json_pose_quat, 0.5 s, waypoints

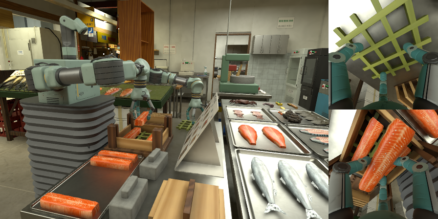R 407 -5 154, 0 0 -100, -100 -9 0, 53, tips 0 -38 146, 29 16 146, -28 16 146. L 645 397 43, 0 0 -100, -9 -100 0, 97, tips 0 57 147, 49 -28 147, -49 -28 147. Base. Camera 743 -902 427, -23 94 -24, 97 24 1
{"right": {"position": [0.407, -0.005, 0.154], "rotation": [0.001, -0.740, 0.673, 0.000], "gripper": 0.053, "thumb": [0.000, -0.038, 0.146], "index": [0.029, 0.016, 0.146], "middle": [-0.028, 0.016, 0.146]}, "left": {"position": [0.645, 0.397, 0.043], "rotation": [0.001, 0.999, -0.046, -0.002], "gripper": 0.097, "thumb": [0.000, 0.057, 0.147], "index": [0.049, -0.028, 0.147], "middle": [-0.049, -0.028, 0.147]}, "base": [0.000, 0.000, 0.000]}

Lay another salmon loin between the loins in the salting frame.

{"right": {"position": [0.403, 0.015, 0.102], "rotation": [0.001, -0.707, 0.708, 0.000], "gripper": 0.038, "thumb": [0.000, -0.030, 0.144], "index": [0.026, 0.010, 0.145], "middle": [-0.026, 0.012, 0.145]}, "left": {"thumb": [0.000, 0.055, 0.147], "index": [0.048, -0.028, 0.147], "middle": [-0.048, -0.027, 0.147]}}
